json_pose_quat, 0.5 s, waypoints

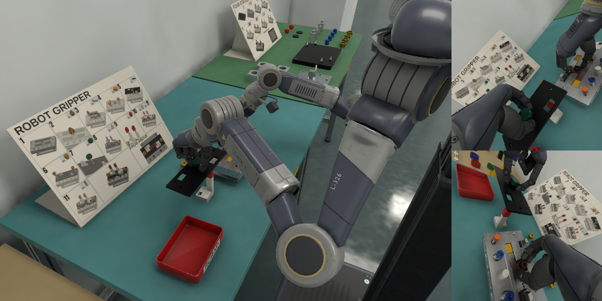R 473 -3 80, 1 0 -100, 73 68 0, 21, tips 15 29 124, 24 64 125, 6 65 125, -10 40 66, -22 39 60. L 474 195 151, 0 0 -100, -92 39 0, 17, tips 14 -30 124, 24 -62 125, 5 -62 126, -10 -43 56, -22 -42 51. Base. Camera 125 748 701, 35 -71 -62, -90 -44 1
{"right": {"position": [0.473, -0.003, 0.080], "rotation": [0.003, 0.399, 0.917, 0.000], "gripper": 0.021, "thumb": [0.015, 0.029, 0.124], "index": [0.024, 0.064, 0.125], "middle": [0.006, 0.065, 0.125], "ring": [-0.010, 0.040, 0.066], "little": [-0.022, 0.039, 0.060]}, "left": {"position": [0.474, 0.195, 0.151], "rotation": [0.001, 0.551, -0.835, 0.000], "gripper": 0.017, "thumb": [0.014, -0.030, 0.124], "index": [0.024, -0.062, 0.125], "middle": [0.005, -0.062, 0.126], "ring": [-0.010, -0.043, 0.056], "little": [-0.022, -0.042, 0.051]}, "base": [0.000, 0.000, 0.000]}

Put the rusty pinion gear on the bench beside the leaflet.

{"right": {"position": [0.473, -0.002, 0.079], "rotation": [-0.002, 0.403, 0.915, 0.001], "gripper": 0.010, "thumb": [0.015, 0.035, 0.124], "index": [0.024, 0.059, 0.125], "middle": [0.006, 0.059, 0.125], "ring": [-0.010, 0.040, 0.067], "little": [-0.020, 0.039, 0.060]}, "left": {"rotation": [-0.001, 0.549, -0.836, -0.002], "gripper": 0.004, "thumb": [0.015, -0.049, 0.118], "index": [0.022, -0.054, 0.122], "middle": [0.006, -0.052, 0.122], "ring": [-0.010, -0.044, 0.056], "little": [-0.021, -0.042, 0.051]}}
